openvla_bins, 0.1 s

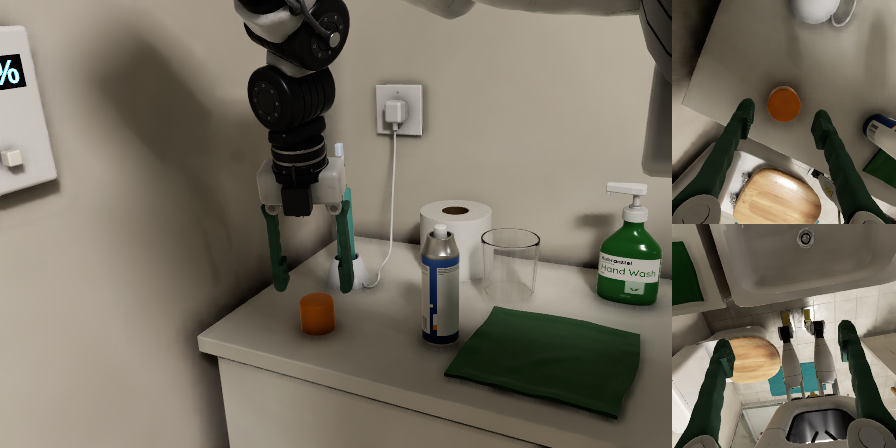R 508 -134 348, 6 94 33, 87 11 -47, 124. L -29 70 810, 8 87 49, 99 0 -17, 70. Camera 408, -6 -94 -33

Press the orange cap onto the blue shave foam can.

128 128 128 128 128 128 255 129 134 132 128 128 128 134
